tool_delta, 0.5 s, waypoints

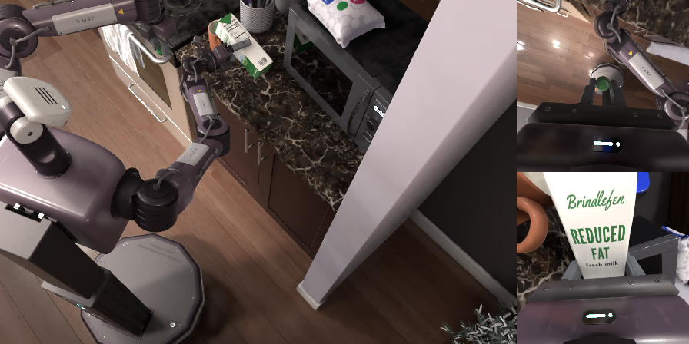R -15 1224 1084, 85 7 52, 21 -95 -22, 67. L -250 1008 888, 0 100 0, 82 0 -57, 26. Camera 2241, 2 90 44, 100 -3 0

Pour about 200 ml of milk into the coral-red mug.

R500502500500500499498 L500499500500500501495
